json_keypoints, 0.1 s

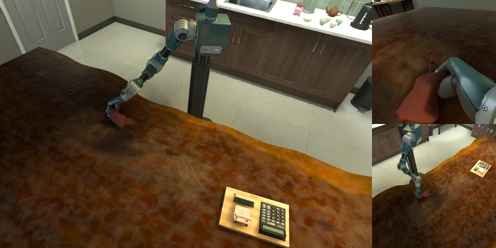R 389 -601 786, 60 -15 -79, -25 -97 -1, 0, tips -7 40 119, 24 47 124, 9 59 128, -10 43 56, -22 42 51. Base. Camera 1473 -247 1840, -70 8 -71, 4 100 7
{"arm": {"points": [317.6, -582.9, 880.6, 391.8, -590.9, 786.1, 386.9, -610.3, 786.0], "thumb": [-7.0, 39.9, 119.0], "index": [23.6, 46.6, 124.4], "middle": [8.9, 58.9, 128.1], "ring": [-10.1, 42.9, 56.1], "little": [-21.9, 41.9, 50.6]}, "base": [0.0, 0.0, 0.000]}

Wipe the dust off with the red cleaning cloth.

{"arm": {"points": [291.5, -627.6, 878.0, 363.6, -645.5, 783.2, 356.3, -664.2, 783.3], "thumb": [19.7, 81.7, 97.1], "index": [15.6, 26.2, 113.0], "middle": [4.0, 30.6, 110.8], "ring": [-10.5, 42.1, 56.4], "little": [-21.3, 41.0, 51.4]}, "base": [0.0, 0.1, 0.001]}
